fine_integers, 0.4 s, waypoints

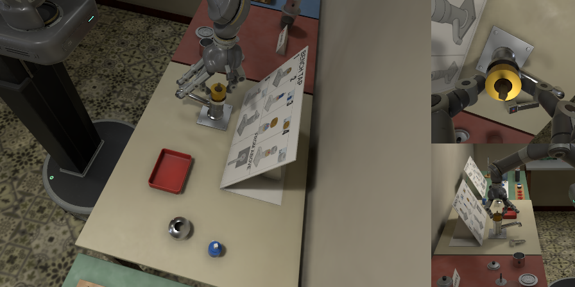R 602 35 140, 0 0 -100, -92 -39 0, 48, tips 0 -37 176, 30 124 157, 0 34 178, -30 120 161. Camera 695 -588 786, -7 54 -84, 97 24 8
60228,3547,13996,-26185,17279,0,4773,0,-3666,17559,3034,12439,15733,0,3437,17803,-3034,12033,16088

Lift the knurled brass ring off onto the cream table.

60235,3561,14033,-29622,10354,8,2931,0,-957,16696,3034,11144,16770,0,-674,16170,-3034,11077,16819
